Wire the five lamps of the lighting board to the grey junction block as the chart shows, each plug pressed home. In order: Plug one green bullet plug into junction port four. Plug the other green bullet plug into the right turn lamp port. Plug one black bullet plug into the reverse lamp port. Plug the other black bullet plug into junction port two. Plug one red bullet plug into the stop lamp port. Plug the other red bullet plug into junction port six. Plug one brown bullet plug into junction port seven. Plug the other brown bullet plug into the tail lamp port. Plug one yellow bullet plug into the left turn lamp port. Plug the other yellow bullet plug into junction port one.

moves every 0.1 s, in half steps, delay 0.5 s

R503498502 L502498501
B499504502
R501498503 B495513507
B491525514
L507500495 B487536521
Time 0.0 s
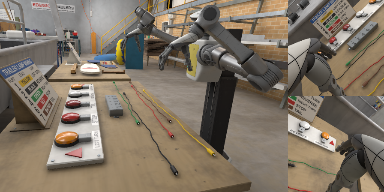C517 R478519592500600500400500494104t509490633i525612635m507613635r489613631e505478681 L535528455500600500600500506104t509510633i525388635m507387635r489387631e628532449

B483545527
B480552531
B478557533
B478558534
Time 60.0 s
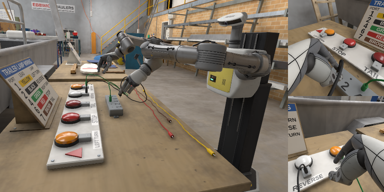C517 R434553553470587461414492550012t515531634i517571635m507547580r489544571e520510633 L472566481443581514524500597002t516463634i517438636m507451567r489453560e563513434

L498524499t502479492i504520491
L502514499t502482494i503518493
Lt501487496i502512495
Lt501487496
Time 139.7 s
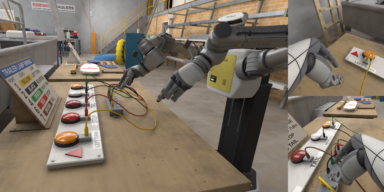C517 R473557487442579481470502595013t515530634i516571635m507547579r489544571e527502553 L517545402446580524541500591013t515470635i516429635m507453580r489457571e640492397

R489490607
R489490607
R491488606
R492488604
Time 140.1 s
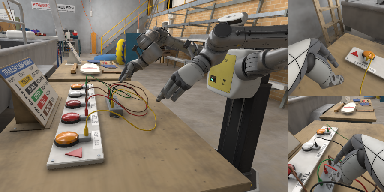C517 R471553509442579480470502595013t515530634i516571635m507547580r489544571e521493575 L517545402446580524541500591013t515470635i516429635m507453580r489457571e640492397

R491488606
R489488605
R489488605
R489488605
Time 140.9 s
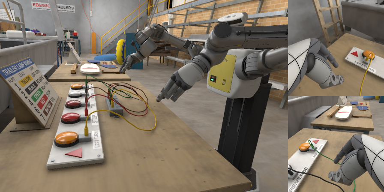C517 R467549551443580481470502595013t515530634i516571635m507547580r489544571e521487613 L517545402446580524541500591013t515470635i516429635m507453580r489457571e640492397

R493490586
R496492568
R499496537
hold
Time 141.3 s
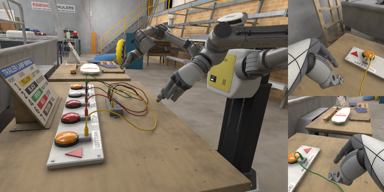C517 R464546576443580481470502596013t515530634i516571635m507547580r489544571e530486638 L517545402446580524541500591013t515470635i516429635m507453580r489457571e640492397

hold
hold
hold
R501498502
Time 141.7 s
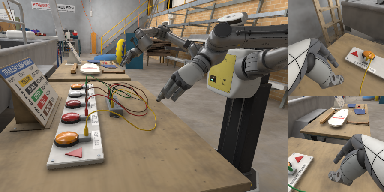C517 R463545590443580481470502596013t515530634i516571635m507547580r489544571e536487650 L517545402446580524541500591013t515470635i516429635m507453580r489457571e640492397

hold
hold
hold
hold
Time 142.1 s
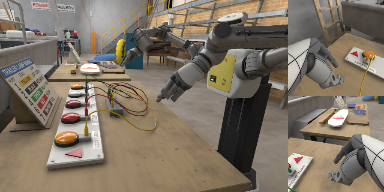C517 R463545590443580481471501596013t515530634i516571635m507547580r489544571e536487649 L517545402446580524541500591013t515470635i516429635m507453580r489457571e640492397

hold
hold
hold
hold
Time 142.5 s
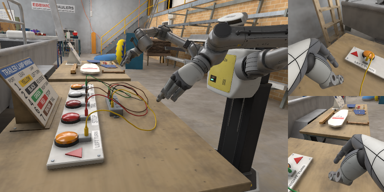C517 R463545590443580481471501596013t515530634i516571635m507547580r489544571e536487650 L517545402446580524541500591013t515470635i516429635m507453580r489457571e640492397

hold
hold
hold
hold
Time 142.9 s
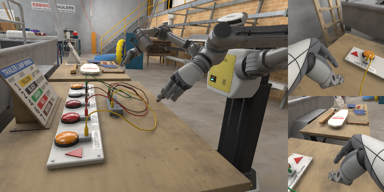C517 R463545590443580481471501596013t515530634i516571635m507547580r489544571e536487650 L517545402446580524541500591013t515470635i516429635m507453580r489457571e640492397

done
